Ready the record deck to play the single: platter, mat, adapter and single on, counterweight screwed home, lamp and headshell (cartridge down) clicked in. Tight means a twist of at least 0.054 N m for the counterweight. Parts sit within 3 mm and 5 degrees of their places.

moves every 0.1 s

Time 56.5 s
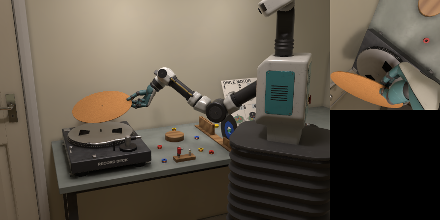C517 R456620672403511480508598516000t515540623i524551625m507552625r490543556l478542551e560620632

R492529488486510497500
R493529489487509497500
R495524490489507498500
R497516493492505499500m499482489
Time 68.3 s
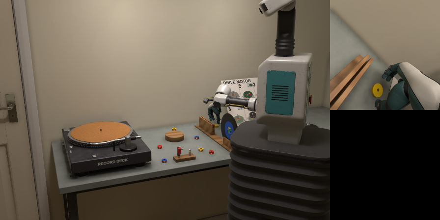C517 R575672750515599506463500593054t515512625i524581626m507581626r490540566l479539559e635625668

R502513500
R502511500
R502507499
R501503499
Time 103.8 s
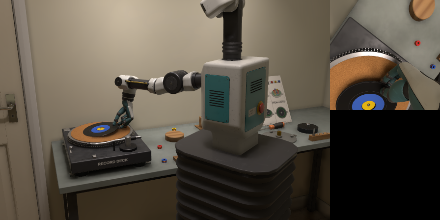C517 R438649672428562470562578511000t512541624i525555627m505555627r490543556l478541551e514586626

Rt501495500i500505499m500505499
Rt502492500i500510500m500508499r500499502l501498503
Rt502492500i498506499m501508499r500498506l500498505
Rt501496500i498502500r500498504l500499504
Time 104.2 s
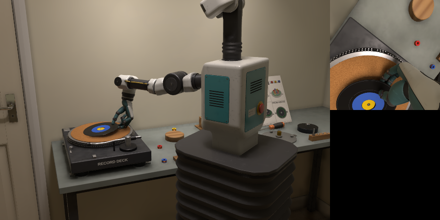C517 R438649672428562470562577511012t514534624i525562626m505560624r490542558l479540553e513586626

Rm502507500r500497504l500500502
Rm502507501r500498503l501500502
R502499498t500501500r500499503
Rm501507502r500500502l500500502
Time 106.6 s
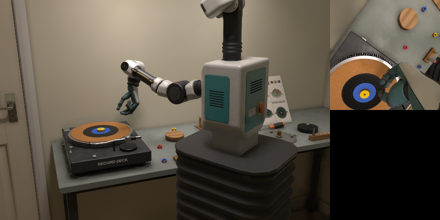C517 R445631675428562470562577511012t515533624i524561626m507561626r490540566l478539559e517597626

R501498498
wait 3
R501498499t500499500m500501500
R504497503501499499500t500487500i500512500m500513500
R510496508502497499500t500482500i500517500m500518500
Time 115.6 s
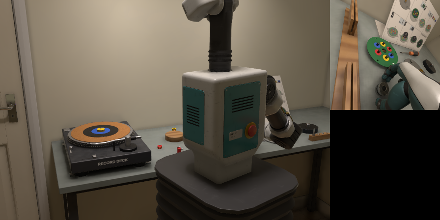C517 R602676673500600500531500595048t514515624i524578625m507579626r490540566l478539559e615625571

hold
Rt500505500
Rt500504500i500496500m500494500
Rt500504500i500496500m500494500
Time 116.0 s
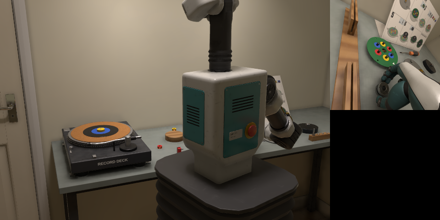C517 R602676673500600500531500595037t515520624i524573625m507572626r490540566l478539559e615625571

Rt500504500i500496500m500494500
Rt500504500i500496500m500494500
Rt500504500i500496500m500494499
Rt500499500i500496500m500500499
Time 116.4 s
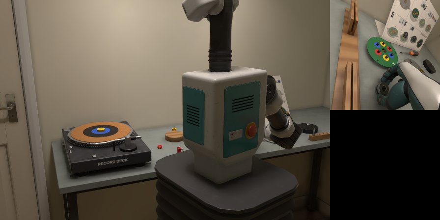C517 R602676673500600500531500595028t515524625i524568625m507566626r490540566l478539559e615625571

Rt500499500i500496500
Ri500496501
Rt500503500i500501500m500499500
Rt501510498i499498499m499496499r500500499l501500499
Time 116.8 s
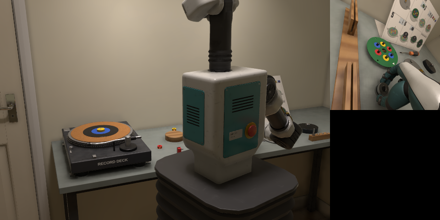C517 R602676673500600500531500595028t515522625i524565626m507567625r490540566l478539559e615625571

Rt501514497i499496498m499494498r500500497l501500497
Rt501511497
Rt500512497i499493498m500494498r500500497
Rt500513497m500493498r500500497l501500498
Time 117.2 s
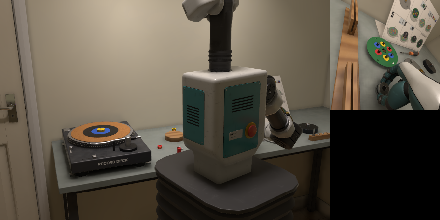C517 R602676673500600500531500595025t515525624i523566625m506566625r490540563l479539557e615625571

Rt501514497i499492498l501501498
Rt501515497m500492498r500500497l500501498
R499497499t501516496m500492497r500500497l500500498
R499495499i499492498l500500498
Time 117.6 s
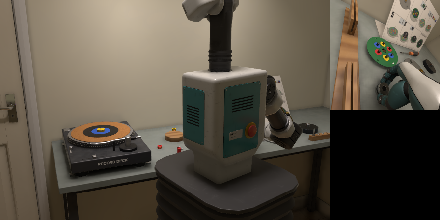C517 R602676673500600500531500595025t515525624i523565625m506565625r490540560l479540554e615625571

R500491499t501517496m500492497r500501498l500500498
R500486499l500501498
R499480499t501518495m500491497r500501499
R499475499t502519494i499491497r499501499
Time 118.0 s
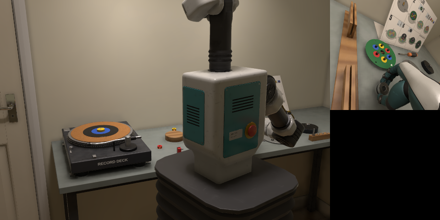C517 R602671673500600500531500595025t515525624i523565625m507565625r491541558l479541552e618623571

R499475499t502521494i499490497m499490496l500501499
R500480499r499501499
R500487499t502520494m499489496r500501499
Rr500502499
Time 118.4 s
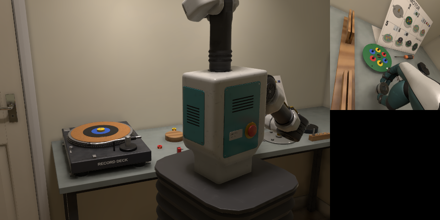C517 R602664673500600500531500595024t515526624i524565625m506565625r490542556l478542551e622618572

R499497499
hold
hold
R495496497500500501500
R489494495499499504500
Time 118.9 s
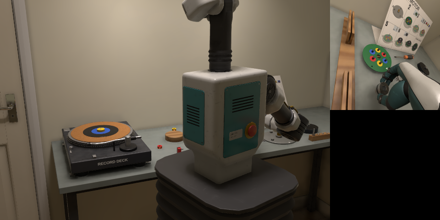C517 R601663673499600500531500595024t515526624i524565625m506565625r490543556l478542551e622618572

R478490492498498508500
R468487488498498512500
R458484485497497516500
R453484483497497518500
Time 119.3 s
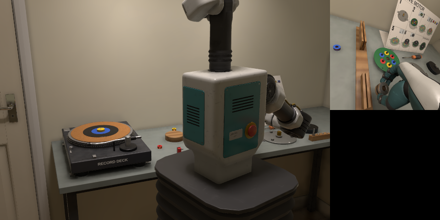C517 R588659668483599497528508596024t515526624i524565625m506565625r490543556l478542551e625615572

R450483482497497519500
R449484482496496520500
R449486482496496520500
R449487482496496520500
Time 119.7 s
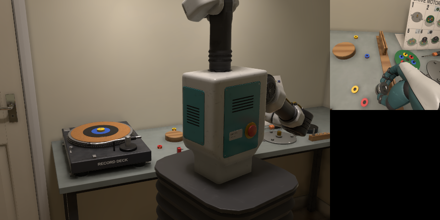C517 R566653661457590491519519596024t515526624i524565625m506565625r490543556l478542551e626614572

R449489482496496520500
R449490483496496520500
R448491482497496520500
R449493482497497519500
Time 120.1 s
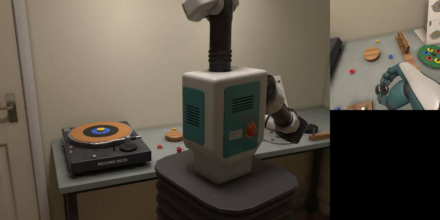C517 R544649654434573483506528596024t515526624i524565625m506565625r490543556l478542551e620621571

R449495482496497519500
R448496482496496520500
R448498482497496520500
R449500482497496519500
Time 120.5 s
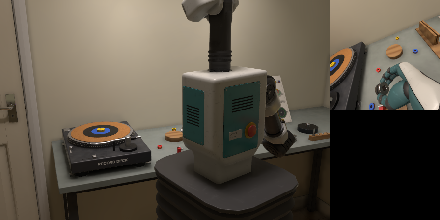C517 R521647646418551476493533594024t515526624i524565625m506565625r490543556l478542551e606633567

R448501482496497519500
R448502482496497519500
R448503482497496519500
R449503483497496519500
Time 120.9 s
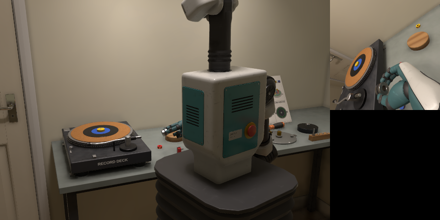C517 R499647639408525469478534592024t515526624i524565625m506565625r490543556l478542551e588643561

R454503484497497517500
R462502486498498514500
R473502490498499510500
R484500494499499506500
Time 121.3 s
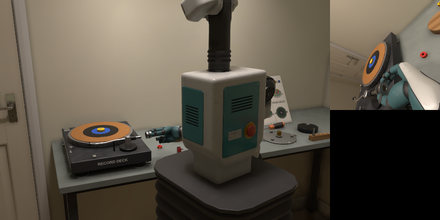C517 R482648633406504465468531589024t515526624i524565625m506565625r490543556l478542551e574647556

R493499496
R498499497500500501500
hold
hold
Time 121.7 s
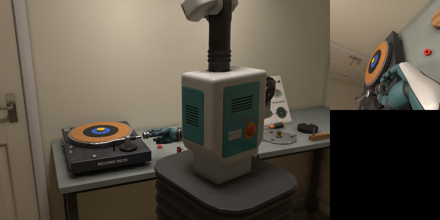C517 R480649632406501465467531589024t515526624i524565625m506565625r490543556l478542551e573647556

R500498499
hold
hold
R501498499
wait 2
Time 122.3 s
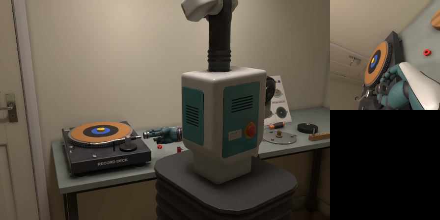C517 R481649633406502465467531589024t515526624i524565625m506565625r490543556l478542551e573647556

hold
R498499498
R497499497
R495500497i498490497m500489495
R493500496500500499500
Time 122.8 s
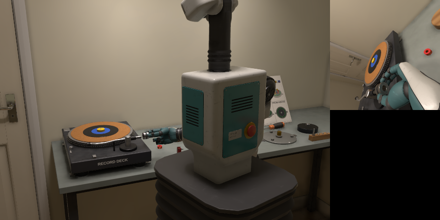C517 R480649632406502465467531589024t515526624i524565625m506565625r490543556l478542551e572647555

R492500495
R492499495
R492499496
R492498496
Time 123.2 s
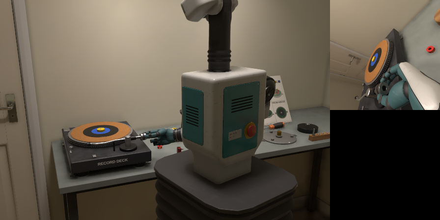C517 R477650631406502465467531589024t515526624i523565625m506565625r490543556l478542551e569648554

R491498496
R491498496
R493498497
R496498497
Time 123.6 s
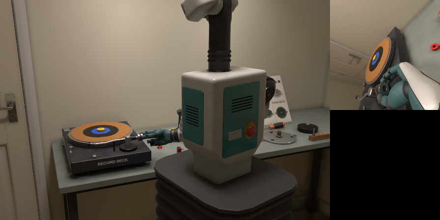C517 R473650630406502465467531589024t515525624i523564625m506565624r490543556l478542551e565648553

hold
hold
R498498498487500494500
R498498498473501489500
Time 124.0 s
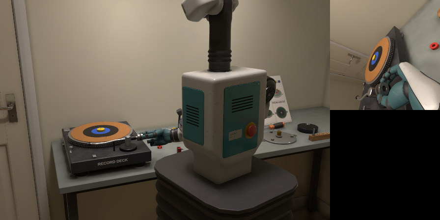C517 R473650630406503465468538587024t515525624i523564625m506565624r490543556l478542551e564648553

R498499498467501487500
R498499498469501488500t502516496i499493498m500492497
R498498499480500492500t501505499i500498499m500497499
R498498498492500497500t500499500i500501500m500501500
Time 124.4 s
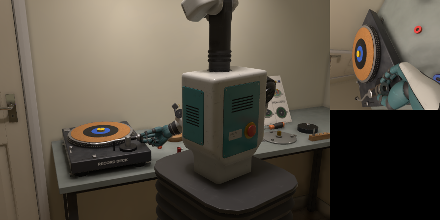C517 R473650630406503465478573565025t514525624i524564625m507565625r490543556l478542551e560645558

R498498498498500499500t500497500i500503500m500503500
R499498498t501495500i500505500m500505500
Rt501493500i500510500m500510500r500498503l500498504
Rt501496500r500497504l500499503
